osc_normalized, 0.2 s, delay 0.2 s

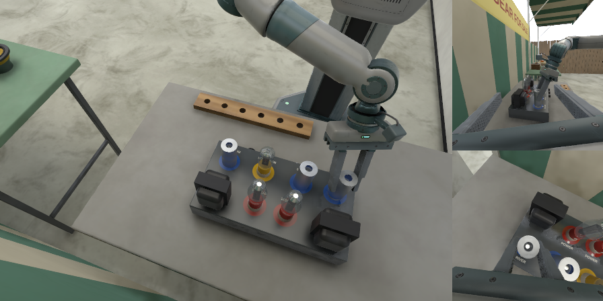R 692 93 120, 37 18 -91, 44 -90 0, 41. L 660 340 253, 32 -94 -7, -94 -33 11, 128. Base. Camera 1045 -39 701, -47 -25 -85, -44 90 -2

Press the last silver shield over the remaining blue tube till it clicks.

[0.001, 0.000, -0.083, 0.000, 0.000, 0.000, 0.98, 0.000, 0.000, 0.000, 0.000, 0.000, 0.000, -1.00, 0.000, 0.000, 0.000]
